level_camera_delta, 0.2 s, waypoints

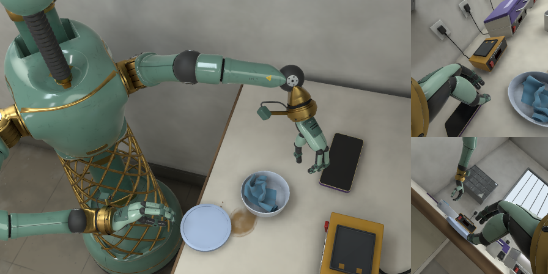R -169 942 465, 85 53 -5, 53 -85 -3, 35, tips 12 16 104, 18 63 106, 3 63 105. L 150 884 560, -15 98 -16, -71 0 70, 22, tips 12 -22 105, 18 -57 105, 3 -57 106. Camera 1778, -7 80 59, 100 8 0

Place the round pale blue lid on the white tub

R516522499501500500499t500500500i500500500m500499500 L500500500500501501501t500501500i500500501m500500500
